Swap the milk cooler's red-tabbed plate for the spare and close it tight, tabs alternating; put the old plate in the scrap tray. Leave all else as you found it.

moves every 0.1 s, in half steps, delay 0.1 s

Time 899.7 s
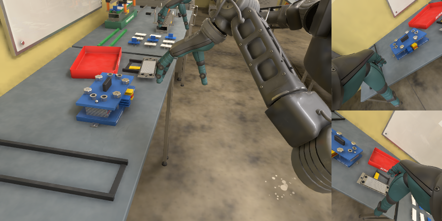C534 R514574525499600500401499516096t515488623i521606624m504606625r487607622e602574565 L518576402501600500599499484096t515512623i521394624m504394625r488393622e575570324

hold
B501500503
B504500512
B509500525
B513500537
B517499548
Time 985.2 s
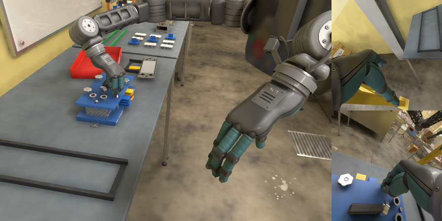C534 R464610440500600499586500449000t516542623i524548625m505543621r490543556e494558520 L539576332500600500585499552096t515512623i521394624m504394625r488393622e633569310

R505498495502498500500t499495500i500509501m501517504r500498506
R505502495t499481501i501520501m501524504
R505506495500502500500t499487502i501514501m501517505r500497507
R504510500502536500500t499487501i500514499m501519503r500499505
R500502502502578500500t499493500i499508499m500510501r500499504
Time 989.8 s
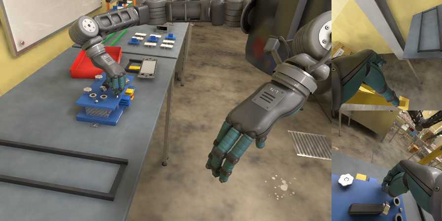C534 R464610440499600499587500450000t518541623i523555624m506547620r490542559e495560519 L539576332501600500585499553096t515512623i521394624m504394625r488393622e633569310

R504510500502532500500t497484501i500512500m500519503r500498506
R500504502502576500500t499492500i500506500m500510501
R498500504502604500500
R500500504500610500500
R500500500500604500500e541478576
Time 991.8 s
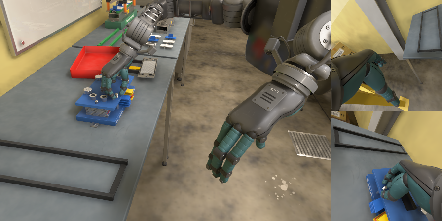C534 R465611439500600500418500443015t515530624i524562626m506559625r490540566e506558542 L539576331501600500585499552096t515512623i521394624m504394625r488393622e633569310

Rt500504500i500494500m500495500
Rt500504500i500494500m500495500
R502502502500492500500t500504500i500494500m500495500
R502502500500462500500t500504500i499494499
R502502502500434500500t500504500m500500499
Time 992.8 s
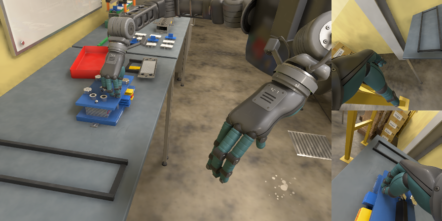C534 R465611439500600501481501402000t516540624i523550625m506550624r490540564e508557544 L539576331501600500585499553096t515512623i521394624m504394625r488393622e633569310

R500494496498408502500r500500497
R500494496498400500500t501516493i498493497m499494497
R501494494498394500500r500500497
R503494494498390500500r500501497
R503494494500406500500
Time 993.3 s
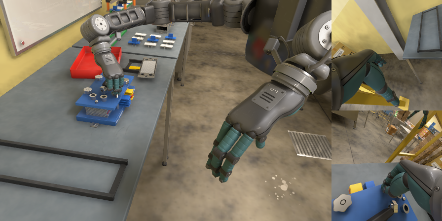C534 R464611440500600500564500423000t516542623i522547624m505542622r490540560e500563530 L539576332501600500585499553096t515512623i521394624m504394625r488393622e633569310

R503494494500446500500r500501498e480498448
Rr500501498
hold
Rr500501499
R505498493502498500500t501514494i498493497m500500499
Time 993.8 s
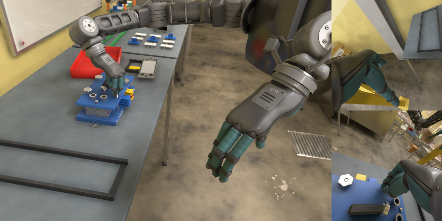C534 R464610440500600499586500449000t516542623i523549625m505542621r490542557e495564519 L539576332501600500585499552096t515512623i521394624m504394625r488393622e633569310

Rt500503498i500503500m501509502r500500503
Rt499487501i503519502m501524504r500499505
R503504496t499480501i502519500m501530504r500499505
R504508498500516502500t499490502i501512500m501518505r500499506
R502506502502556502500t500490501i499510499m501511501r500499505
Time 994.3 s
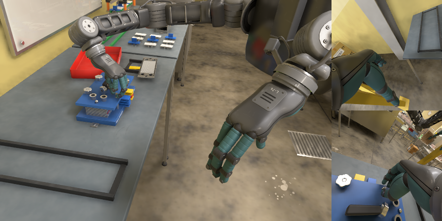C534 R465611439500600500586500449022t515528624i525565626m506566625r490541561e495564519 L539576331501600500585499553096t515512623i521394624m504394625r488393622e633569310

R498500504502592500500i499506500
R498500504502608500500m500504500
R502500500500608500500m500501500e542472586
R502500498498600500500
R500500500500592500500
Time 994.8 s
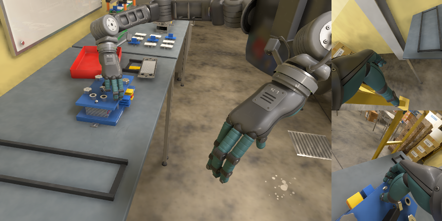C534 R465611439500600501519501402034t515523625i524571625m506572625r490540566e503561536 L539576331501600500585499553096t515512623i521394624m504394625r488393622e633569310

R500500500500586500500
R502500500500580500500
R502500500500578500500
R502502500500582500500
R500502500502584500500e492518487
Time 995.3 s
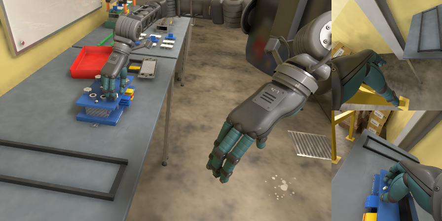C534 R466611439500600500447500416034t515522625i524571625m507572625r490540566e508557545 L539576331501600500585499553096t515512623i521394624m504394625r488393622e633570310

R493502505502570500500t500506500i500495500m498495500e492530485
R491502505502538500500m499496501
Rt500506500i500495500m499497501
R498502500t500505500i500495500m500496500
Rt500505500i500495500m500495500
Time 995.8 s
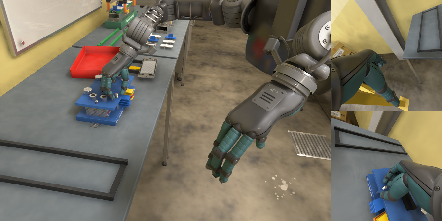C534 R465611439500600500418500443022t515528625i524566625m506564625r490540566e507561543 L539576331501600500585499552096t515512623i521394624m504394625r488393622e633569310

Rt500505500i500495500m500495500
Rt500505500i500495500m500495500
Rt500505500i500495500m500495500
Rt500505500i500494500m500495500
Rt500505500i500494500m500495500
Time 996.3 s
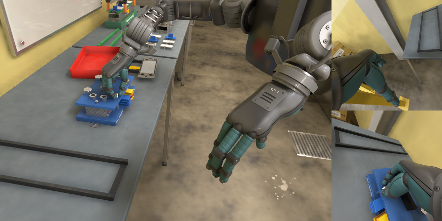C534 R465611439500600500418500442007t515536625i524559626m506557625r490540566e507561542 L539576331501600500585499552096t515512623i521394624m504394625r488393622e633569310

R500502500500494500500t500505500i500494500m500495500
R502502500500466500500t500502500i500495500m500498500
R500502502500434500500t500508497i499497498m500497498r500500499
R500500502498418500500t501515494i498495497m499494496r500500497
R500500500498416500500t501520491i498493496m499492495
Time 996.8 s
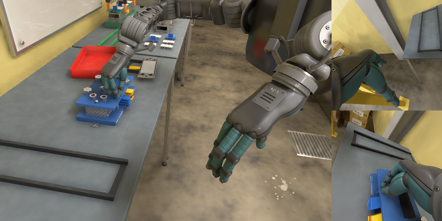C534 R465611439500600501441501420000t516540625i524552625m506553625r490540565e508560544 L539576331501600500585499552096t515512623i521394624m504394625r488393622e633569310

R498498498498418500500r500500497
R497496494498416500500m500494497r500500497
R497494492496412498500
R497492492496406498500r500500497
R499492492498398500500i498495498r500501497e459520428
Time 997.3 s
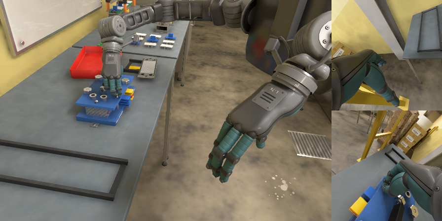C534 R465612440500600501514501401000t517544623i523550624m506547622r490540561e506562541 L539576332501600500585499552096t515512623i521394624m504394625r488393622e633569310

R501490490498392500500e455516413
R503490492498388500500r500501498e456512403
R505490491498408500500e468506419
R505492491500450500500r500501498
R505496493
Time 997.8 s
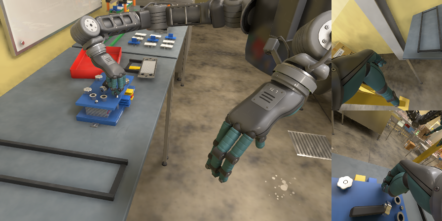C534 R464611440499600500585500447000t518543623i523550624m505544620r490542557e496567521 L538576332500600500585500553096t515512623i521394624m504394625r488393622e633569310

Rr500501499
hold
Rt500514494i499495497m500503501
Rt499500499i501505501m501512504r500499504
R505500493500498500500t498484501i501517501m501522505r500497507
R505504493t498478501i501519501m501527505r500497507
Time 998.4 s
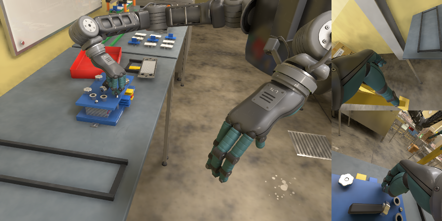C534 R464610440499600500586501450000t518543623i523553624m506546620r490542558e496566519 L539576332500600500585499553096t515512623i521394624m504394625r488393622e633569310

R506508497502520498500t497486501i500511500m501519505r500499506
R502506502502562500500t499490500i500508500m500511501r500500504
R500500502502596500500t500496500i500503500m500503500
R500500502502610500500
R500500500500608500500e540472582
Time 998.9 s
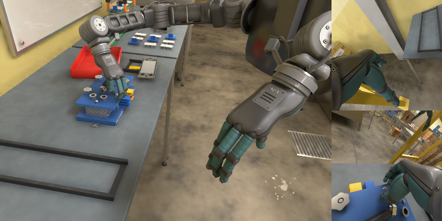C534 R465611439500600501553501415033t515523624i524571625m506571625r490540566e499566528 L539576331501600500585499552096t515512623i521394624m504394625r488393622e633569310

R502500500498600500500
R500500500498594500500
R502500500500588500500
R502500500500582500500
R502500500500582500500
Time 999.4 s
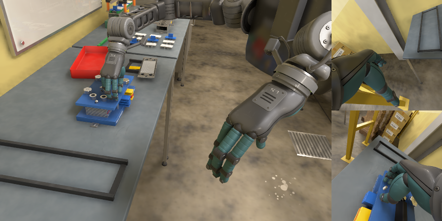C534 R465611439500600501469501405034t515522624i524571625m507571625r490540566e508560544 L539576331501600500585499553096t515512623i521394624m504394625r488393622e633569310

R500500500500584500500
R496502500502584500500t500502500i500499500m499498500e492530483
R492502503502562500500t500505501i500496501m499496501
Ri500496500m499498501
Rt500504500i500495500m500497501
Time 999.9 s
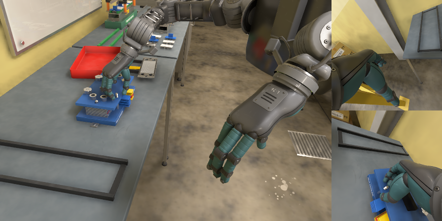C534 R465611439500600500418500442027t515525625i524569626m507565625r490540566e508564543 L539576331501600500585499552096t515512623i521394624m504394625r488393622e633569310

Rt500506500i500494500m500496501
Rt500506499m500496500
Rt500505500i500495500m500495500
Rt500505500i500494500m500494500
Ri500494500
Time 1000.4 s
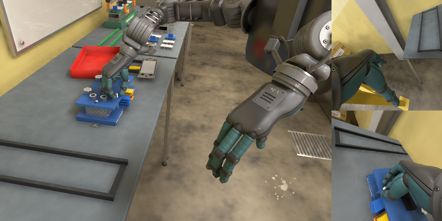C534 R465611439500600500418500443013t515532624i524562626m507560625r490540566e507564542 L539576331501600500585499553096t515512623i521394624m504394625r488393622e633569310

Rt500505500i500494500m500495500
Rt500505500i500493500m500494500
R500502502500484500500t500505500i500493500
R502502502500452500500t500505500m500499500
R502502502498426500500t500506498i499496498m499497498r500500499
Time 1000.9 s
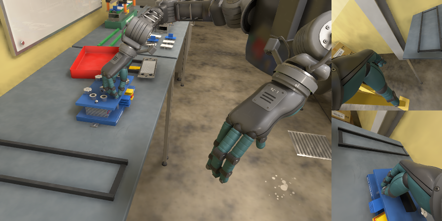C534 R465611439500600500424500436000t516538625i524553626m507553626r490540566e508564543 L539576331501600500585499552096t515512623i521394624m504394625r488393622e633569310

R500500500498416500500t501513494i498494496m499494496r500500497
R500500498498416500500t501519491i497492495m499490494
R498498498498414500500t501517492r500500497
R498494496498412500500m500493497r500500497
R497494494498408500500i499495498e470518453
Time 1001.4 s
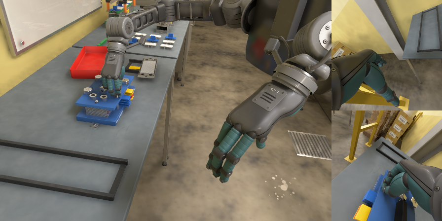C534 R465612440500600501489501401000t517543623i523548623m506548623r490540563e508563544 L539576332501600500585499552096t515512623i521394624m504394625r488393622e633569310

R499492492498402500500r500500497
R501490494498394500500t500515494r500501497
R503490494498390500500
R503490494498392500500e459498406
R503492496500428500500t499516493r500501498
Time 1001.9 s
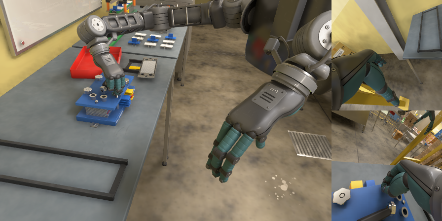C534 R465611440500600500573500432000t518542623i524549624m506543620r490541558e499569526 L539576331501600500585500553096t515512623i521394624m504394625r488393622e633569310

hold
R505498495502494500500
Ri497492497r500501499
R503498494
Rt500516493r500501499
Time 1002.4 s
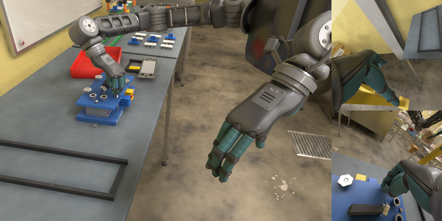C534 R465610440500600500586500449000t517542623i523550625m506542620r490542556e496568518 L539576332500600500585499552096t515512623i521394624m504394625r488393622e633569310

Rt499509496i500500499m501507502r500500501
R503498494500498502500t498493500i502512501m501519505r500499505
R503502496t498481501i501521501m502525505r500496507
R505506495500504500500t497490502i501511502m501516506r500497507
R504510500502540500500t498485501i499513500m500518502r500499506
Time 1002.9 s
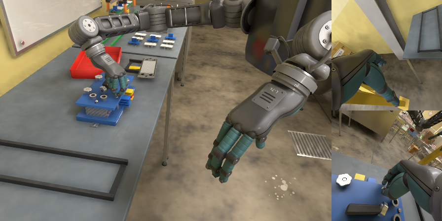C534 R465610439500600499587500450015t516532624i524564625m507561624r490540561e496568518 L539576331501600500585500553096t515512623i521394624m504394625r488393622e633569310

R500504502502582500500t499493500i499506499m499509500
R499500506502606500500t500494500m499507500
R500498504502610500500t500497500i500502500
R502500500500604500500e537468574
R500500498498596500500
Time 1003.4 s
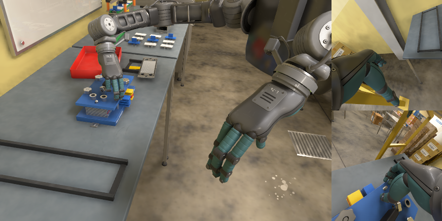C534 R465611439500600501526501403034t515522624i523572625m506571625r490540566e503566534 L539576331501600500585499552096t515512623i521394624m504394625r488393622e633569310

R500500500500590500500
R502500502500586500500
R502502500500582500500
R502502500500582500500
R500502500502584500500e497528488
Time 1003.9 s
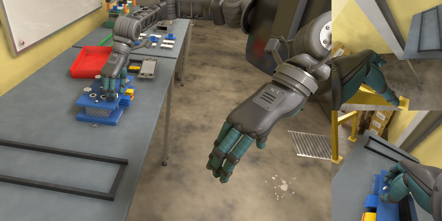C534 R465611439500600500449500414035t515522624i523572625m507572625r490540566e509561545 L539576331501600500585499553096t515512623i521394624m504394625r488393622e633569310

R495502505502576500500t500506500i500495500m499494500
R491504505502546500500m499496500
Ri500495500m499496501
Rt500504500i500495500m500496500
Rt500504500i500495500m500495500
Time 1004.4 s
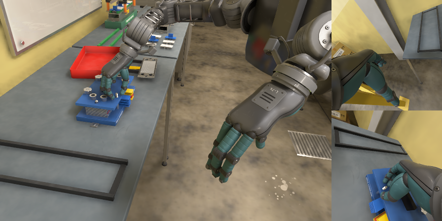C534 R465611439500600500418500443023t515527624i523566625m506564625r490540566e508565542 L539576331501600500585499552096t515512623i521394624m504394625r488393622e633569310

Rt500504500i500495500m500495500
Rt500504500i500495500m500495500
Rt500504500i500495500m500495500
Rt500504500i500495500m500495500
Rt500505500i500495500m500495500
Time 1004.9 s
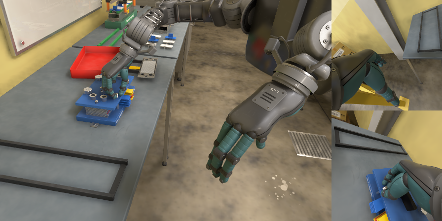C534 R465611439500600500418500443009t515533624i524559626m506556625r490540566e508565542 L539576331501600500585499552096t515512623i521394624m504394625r488393622e633569310

Rt500505500i500494500m500495500
Rt500505500i500494500
R502502502500476500500t500503500i500495500m500500499
R502502502500440498500t501506498i499498499m500497498r500500499
R500500502498420498500t501513495i498495497m499493496r500500497
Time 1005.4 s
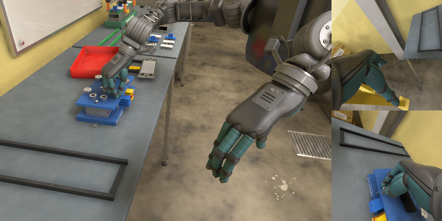C534 R465611439500600501426500433000t515538625i524552626m506553625r490540566e508565543 L539576331501600500585499552096t515512623i521394624m504394625r488393622e633569310

R500500500498416500500t502519492i498492495m499490495
R500498498498416500500r500500497
R498496496498414500500t501517493m500493497r500500497
R497494492496410500500
R499494492498406500500r500500497e468518447
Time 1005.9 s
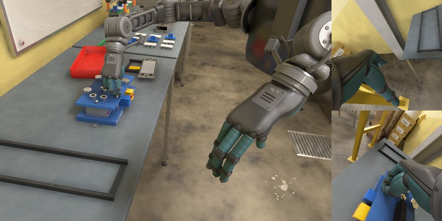C534 R465611440500600501494501400000t517543623i523548623m506546622r490540562e508564543 L539576332501600500585499552096t515512623i521394624m504394625r488393622e633569310

R499492492498400500500r500501497
R501490492498392500500
R503492494498388500500i498494498r500501498e459512406
R503490494498402500500e464498414
R503492494500442500500r500501498
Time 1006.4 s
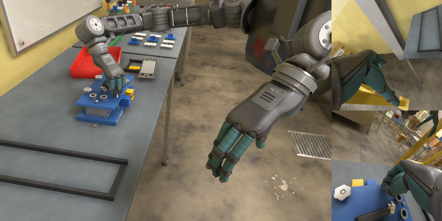C534 R464611440500600500577500436000t518543623i524550624m505541620r490541558e498569525 L539576331501600500585500553096t515512623i521394624m504394625r488393622e633569310

Rt500516493
Rr500501499
Rr500501499
Rt500515494m500501501
R505498493500498500500t499505497i500502499m501510503r500500503
R503500494t498488501i501514501m501521505r500498507
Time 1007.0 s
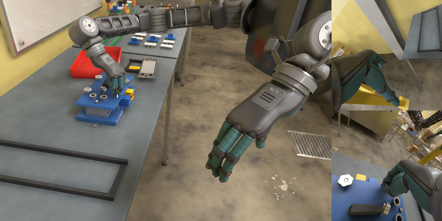C534 R465610440500600500586500449000t517542623i524550625m505542620r490543556e496569518 L539576332501600500585499552096t515512623i521394624m504394625r488393622e633570310

R503504494t498479501i501522501m502525504r500499507
R505508495502512502500t497490501i501510501m501518505r500499506
R504506502502552502500t499488500i499510500m500515501r500499504
R498502504502592500500t500495500i499504500m499508501r500499503
R498500504502608500500t500495500
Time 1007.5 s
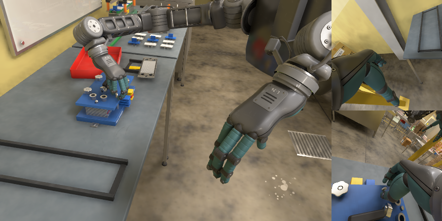C534 R465611439499600500572501430028t515526624i524568625m507568625r490540565e497569522 L539576331501600500585499553096t515512623i521394624m504394625r487393622e633570310

R500500502500608500500m500501500e540474586
R502500500500602500500
R500500500500596500500
R500500500500588500500
R502500500500584500500
